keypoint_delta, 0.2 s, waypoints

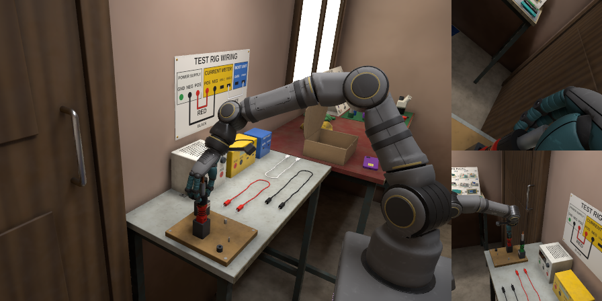R -38 422 715, 0 100 0, -73 0 -68, 21, tips 12 23 104, 20 56 105, 5 56 105. Base. Camera 559, 2 38 92, 100 -5 0

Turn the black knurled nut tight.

R501500501495501463506500537t502509498i499496499m500497499 B500500500
